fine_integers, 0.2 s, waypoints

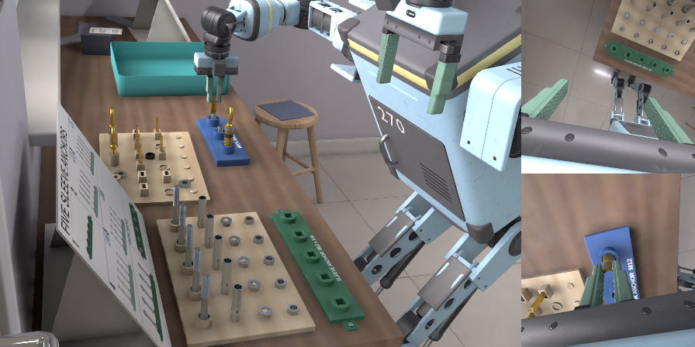R 350 -516 97, 0 0 -100, -99 14 0, 14. L 368 278 419, 0 0 -100, 0 -100 0, 110. Base. Camera 907 907 689, -40 -79 -47, -91 41 9
35007,-51569,9729,-20636,23677,-57,1430,36753,27813,41876,-31413,-24,-10,11000,0,0,0

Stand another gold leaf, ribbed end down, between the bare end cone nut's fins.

35010,-51573,9733,-20630,23673,-63,2530,36757,27813,41873,-31411,-30,-7,11000,-10,-1,0
